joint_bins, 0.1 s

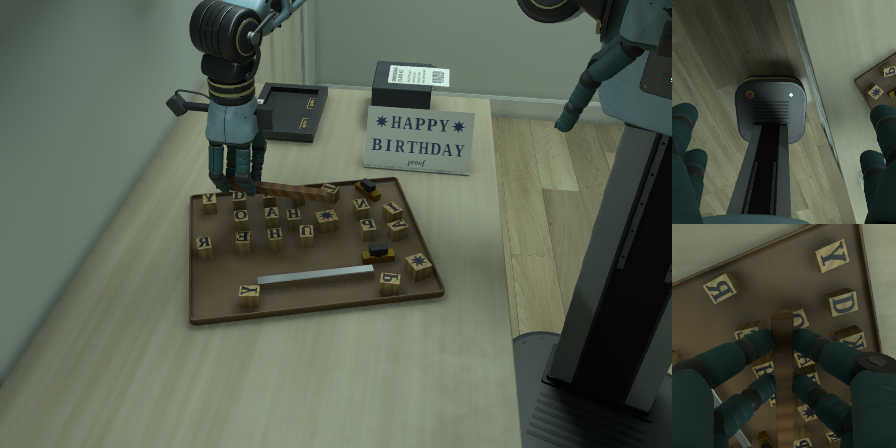R joints 18 100 -30 91 -81 78 -22, 380 -565 96, 0 -1 -100, -95 -30 0, 8, tips 19 -12 129, 19 11 130, -19 12 130, -19 -12 130. L joints 125 -1 -93 71 -55 98 -16, 403 -81 327, 0 0 -100, 0 -100 0, 112, tips 19 66 131, 19 -66 131, -19 -66 131, -19 66 131. Torso joints 647. Base. Camera 1010 -82 629, -70 -37 -61, -47 88 1

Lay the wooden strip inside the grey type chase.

134 143 106 132 142 116 131 0 128 128 128 128 128 128 128 128 128 128 128 128 128 128 128 128 128 128 128 255 128 128 128 128 128 128 128 128 128 128 128 128 128 128 128 128
